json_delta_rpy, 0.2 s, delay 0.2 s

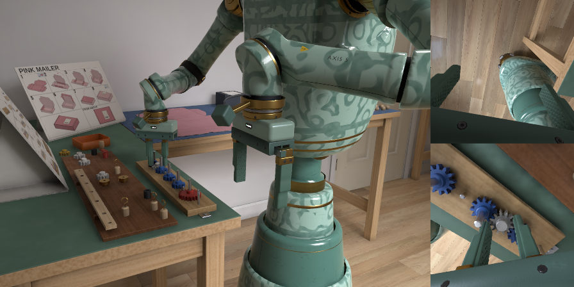R 337 -236 39, 0 0 -100, 78 -63 0, 31. L 344 286 154, 0 0 -100, 0 -100 0, 110. Base. Camera 694 790 403, -45 -85 -28, -88 47 1

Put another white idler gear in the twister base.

{"right": {"position": {"x": 0.5, "y": 0.2, "z": 15.7}}}
